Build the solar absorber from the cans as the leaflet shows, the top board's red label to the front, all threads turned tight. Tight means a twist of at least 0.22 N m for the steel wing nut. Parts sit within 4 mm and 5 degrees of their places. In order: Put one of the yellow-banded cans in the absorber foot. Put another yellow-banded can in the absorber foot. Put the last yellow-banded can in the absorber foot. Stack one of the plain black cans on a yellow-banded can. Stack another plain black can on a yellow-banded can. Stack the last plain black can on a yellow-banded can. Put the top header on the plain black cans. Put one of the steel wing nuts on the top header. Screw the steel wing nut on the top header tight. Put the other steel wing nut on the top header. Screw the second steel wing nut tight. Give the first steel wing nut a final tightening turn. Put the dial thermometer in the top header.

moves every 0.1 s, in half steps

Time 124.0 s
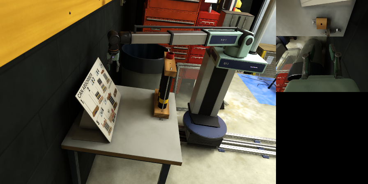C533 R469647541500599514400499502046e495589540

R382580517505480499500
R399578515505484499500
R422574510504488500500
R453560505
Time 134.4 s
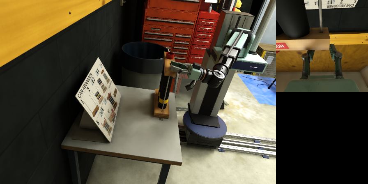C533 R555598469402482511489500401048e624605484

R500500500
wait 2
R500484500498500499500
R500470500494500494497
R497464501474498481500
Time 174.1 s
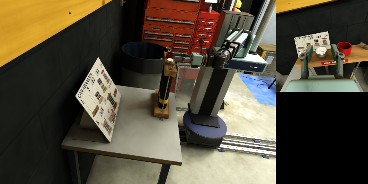C533 R560594490401504511511513599056e631591504

R482418563486494444511
R465418581484492433500
R461422591479490428504
R467436601480488426500
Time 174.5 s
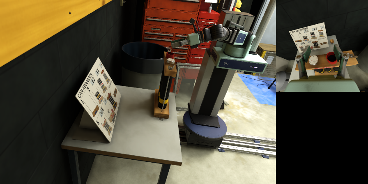C533 R555579504410543505514517598071e625564516

R476450609479488425505
R486468619479488425500
R497484625479488425503
R503494622480488431500
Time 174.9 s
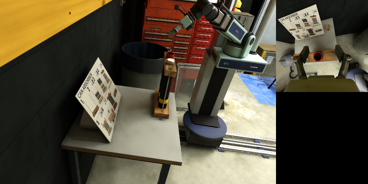C533 R552574523436576493516522596079e610542537

R505498611482490436500
R505500586487492451500
R504502560491496464500
R503502534495498481500
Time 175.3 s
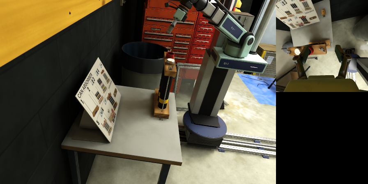C533 R553574536457589485517525595079e598534554

hold
R499502506499500497500
hold
hold
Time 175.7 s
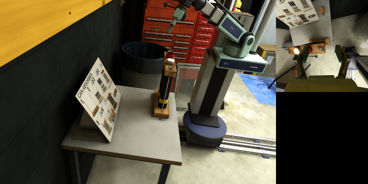C533 R553574538461590484518525595079e596534556

hold
hold
hold
hold
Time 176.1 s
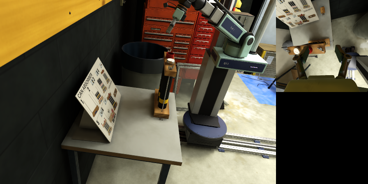C533 R553574538461590484518525595079e596534556

hold
hold
hold
hold
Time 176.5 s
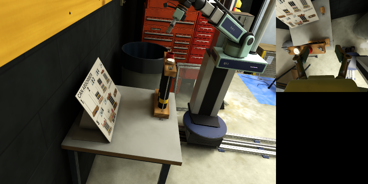C533 R553574538461590484518525595079e596534556

done
